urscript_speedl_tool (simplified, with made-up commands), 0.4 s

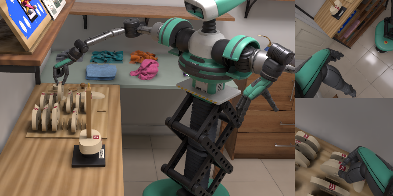R -415 750 1803, 1 96 -27, -100 -1 -8, 3, tips 15 34 124, 15 61 125, 7 44 63, -9 41 56, -21 41 51. L 419 548 1146, 35 93 -5, 92 -36 -13, 96, tips 15 12 123, 21 -106 124, 4 -106 125, -13 -107 122, -28 -104 102. Base. Camera 910, 2 41 91, 100 -6 0

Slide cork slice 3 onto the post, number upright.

right: speedl(in_tool([0.100, -0.021, -0.152, -0.21, -0.02, -0.06]), a=5)
right: rq_move(255)
right: set_thumb([0.000, 0.000, 0.000])
right: set_index([0.000, 0.000, 0.000])
right: set_middle([0.000, 0.003, -0.001])
right: set_ring([-0.002, 0.002, -0.002])
right: set_little([0.000, 0.000, 0.000])
left: speedl(in_tool([0.000, 0.000, 0.000, 0.00, 0.00, 0.00]), a=5)
left: rq_move(0)
left: set_thumb([0.000, 0.000, 0.000])
left: set_index([0.000, 0.000, 0.000])
left: set_middle([0.000, 0.000, 0.000])
left: set_ring([0.000, 0.000, 0.000])
left: set_little([0.000, 0.000, 0.000])
set_base([0.000, 0.000, 0.000])
